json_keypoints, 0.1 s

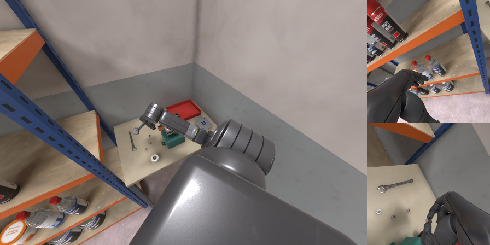R 447 -367 161, -2 -22 -98, 99 -11 0, 2, tips 18 34 106, 18 56 109, 7 45 62, -10 43 56, -22 42 51. L 329 198 143, 0 0 -100, -100 8 0, 96, tips 15 12 123, 21 -106 124, 4 -106 125, -13 -107 122, -28 -104 102. Base. Head -58 47. Camera 32 -69 715, 36 -57 -74, -85 -53 0
{"right": {"points": [449.5, -340.6, 278.1, 435.7, -365.3, 161.0, 457.3, -367.7, 161.0], "thumb": [18.0, 33.7, 105.8], "index": [18.4, 56.0, 108.7], "middle": [6.6, 44.8, 62.5], "ring": [-10.4, 42.6, 56.1], "little": [-21.7, 41.6, 51.2]}, "left": {"points": [329.1, 198.2, 262.6, 271.6, 202.8, 142.4, 387.2, 193.3, 142.8], "thumb": [15.0, 12.0, 123.1], "index": [21.1, -105.7, 124.2], "middle": [4.0, -106.2, 125.3], "ring": [-12.6, -106.9, 121.5], "little": [-28.2, -104.4, 102.2]}, "base": [0.0, 0.0, 0.000], "head": [-1.013, 0.827]}

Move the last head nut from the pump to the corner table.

{"right": {"points": [482.7, -328.7, 258.2, 466.0, -351.6, 141.2, 485.2, -357.4, 141.3], "thumb": [17.7, 36.4, 103.3], "index": [20.5, 47.9, 104.4], "middle": [6.6, 44.8, 63.1], "ring": [-10.6, 42.5, 56.0], "little": [-21.3, 41.5, 51.2]}, "left": {"points": [329.4, 198.4, 262.4, 271.9, 203.0, 142.3, 387.5, 193.4, 142.6]}, "base": [0.1, 0.0, 0.000], "head": [-1.012, 0.826]}
